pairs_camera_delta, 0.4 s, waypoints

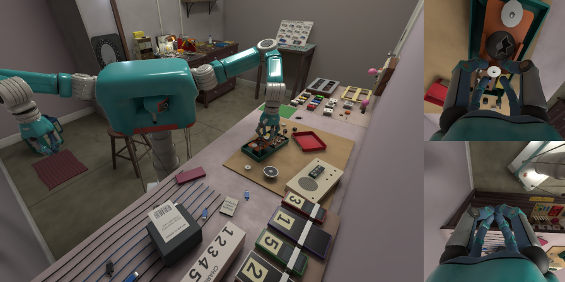R -551 33 677, 3 80 60, 99 -12 11, 5, tips 0 -9 124, 9 0 124, 0 9 123, -9 0 123. L 250 -22 893, 2 80 60, -99 11 -10, 33, tips 0 24 123, 23 0 123, 0 -23 123, -23 0 123. Base. Camera 598, -2 -80 -60

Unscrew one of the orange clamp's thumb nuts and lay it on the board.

R: position x=+0 y=+0 z=+0 grip=-1 thumb thumb_x=+0 thumb_y=+0 thumb_z=+0 index index_x=+0 index_y=+0 index_z=+0 middle middle_x=+0 middle_y=+0 middle_z=-1 ring ring_x=+0 ring_y=+0 ring_z=+0 | L: position x=+0 y=+4 z=+3 rotation rx=-0.1 ry=-0.2 rz=-0.1 grip=-2 thumb thumb_x=+0 thumb_y=-3 thumb_z=+0 index index_x=-2 index_y=+0 index_z=+0 middle middle_x=+0 middle_y=+2 middle_z=+0 ring ring_x=+2 ring_y=+0 ring_z=+0 | base forward=+0 left=+0 turn_left=+0.0
